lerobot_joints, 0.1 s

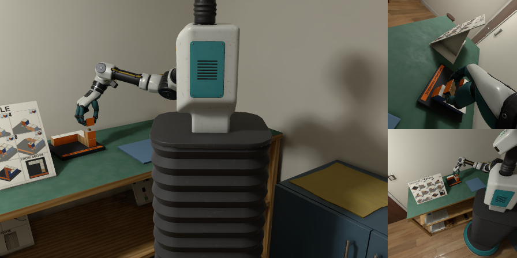R joints 20 50 81 75 -78 -47, 476 -473 132, 1 1 -100, 76 65 1, 31, tips 14 24 124, 24 70 125, 7 70 125, -10 43 56, -22 42 51. Torso joints 453. Base. Camera 27 1113 639, -1 -95 -32, -100 0 1
{"j1.pos": 19.6, "j2.pos": 49.9, "j3.pos": 81.0, "j4.pos": 74.9, "j5.pos": -77.7, "j6.pos": -47.1, "grip.pos": 32, "thumb_x.pos": 14.3, "thumb_y.pos": 24.0, "thumb_z.pos": 124.3, "index_x.pos": 23.7, "index_y.pos": 70.0, "index_z.pos": 125.0, "middle_x.pos": 6.6, "middle_y.pos": 69.9, "middle_z.pos": 125.0, "ring_x.pos": -10.0, "ring_y.pos": 42.6, "ring_z.pos": 55.9, "little_x.pos": -21.8, "little_y.pos": 42.0, "little_z.pos": 51.3, "t1.pos": 453.2, "forward.pos": 0.0, "left.pos": 0.0, "turn_left.pos": 0.0}

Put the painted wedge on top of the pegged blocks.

{"j1.pos": 19.6, "j2.pos": 49.9, "j3.pos": 81.0, "j4.pos": 75.0, "j5.pos": -77.7, "j6.pos": -47.2, "grip.pos": 17, "thumb_x.pos": 15.1, "thumb_y.pos": 41.1, "thumb_z.pos": 120.3, "index_x.pos": 22.7, "index_y.pos": 61.3, "index_z.pos": 123.1, "middle_x.pos": 6.2, "middle_y.pos": 60.9, "middle_z.pos": 122.1, "ring_x.pos": -10.1, "ring_y.pos": 42.9, "ring_z.pos": 55.8, "little_x.pos": -21.5, "little_y.pos": 42.0, "little_z.pos": 51.2, "t1.pos": 453.2, "forward.pos": -0.1, "left.pos": 0.0, "turn_left.pos": 0.0}
